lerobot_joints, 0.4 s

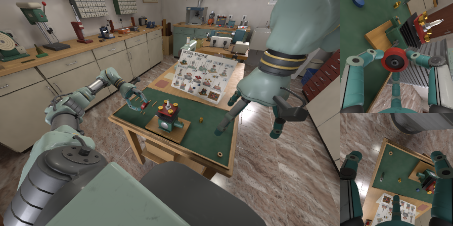R joints 112 14 -77 104 -110 127 139, 383 -4 292, 0 0 -100, 0 100 0, 142, tips 0 -82 147, 71 41 147, -71 41 147. L joints 35 71 -25 70 -89 121 -130, 426 441 123, 8 -86 -50, 5 -50 86, 52, tips 0 31 146, 31 -19 147, -30 -18 147. Torso joints 276. Base. Head 33 44. Camera 94 48 535, 60 39 -70, 55 -84 0
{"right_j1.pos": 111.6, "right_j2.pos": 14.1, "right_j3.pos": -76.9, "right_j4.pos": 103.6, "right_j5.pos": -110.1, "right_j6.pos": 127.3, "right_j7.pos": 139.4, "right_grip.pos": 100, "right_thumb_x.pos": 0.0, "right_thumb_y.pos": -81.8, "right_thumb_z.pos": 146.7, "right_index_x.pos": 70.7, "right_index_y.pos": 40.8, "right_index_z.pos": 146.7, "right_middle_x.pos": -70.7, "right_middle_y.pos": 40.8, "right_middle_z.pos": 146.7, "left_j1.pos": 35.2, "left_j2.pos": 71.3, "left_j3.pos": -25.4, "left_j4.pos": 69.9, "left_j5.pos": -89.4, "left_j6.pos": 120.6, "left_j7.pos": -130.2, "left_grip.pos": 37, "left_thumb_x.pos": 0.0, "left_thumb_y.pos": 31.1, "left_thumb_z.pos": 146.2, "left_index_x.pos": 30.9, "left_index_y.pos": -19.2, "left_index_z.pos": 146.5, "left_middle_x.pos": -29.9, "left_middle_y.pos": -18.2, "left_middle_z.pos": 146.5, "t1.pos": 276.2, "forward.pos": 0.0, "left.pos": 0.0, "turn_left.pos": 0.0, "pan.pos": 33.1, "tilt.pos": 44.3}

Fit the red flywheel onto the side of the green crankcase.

{"right_j1.pos": 111.6, "right_j2.pos": 14.1, "right_j3.pos": -76.9, "right_j4.pos": 103.6, "right_j5.pos": -110.0, "right_j6.pos": 127.3, "right_j7.pos": 139.5, "right_grip.pos": 100, "right_thumb_x.pos": 0.0, "right_thumb_y.pos": -81.8, "right_thumb_z.pos": 146.7, "right_index_x.pos": 70.7, "right_index_y.pos": 40.8, "right_index_z.pos": 146.8, "right_middle_x.pos": -70.7, "right_middle_y.pos": 40.8, "right_middle_z.pos": 146.8, "left_j1.pos": 37.9, "left_j2.pos": 70.0, "left_j3.pos": -26.5, "left_j4.pos": 69.6, "left_j5.pos": -91.1, "left_j6.pos": 121.7, "left_j7.pos": -129.6, "left_grip.pos": 26, "left_thumb_x.pos": 0.0, "left_thumb_y.pos": 22.5, "left_thumb_z.pos": 143.7, "left_index_x.pos": 15.1, "left_index_y.pos": -11.7, "left_index_z.pos": 141.5, "left_middle_x.pos": -14.7, "left_middle_y.pos": -11.6, "left_middle_z.pos": 141.5, "t1.pos": 276.2, "forward.pos": 0.0, "left.pos": 0.0, "turn_left.pos": 0.0, "pan.pos": 33.2, "tilt.pos": 44.3}
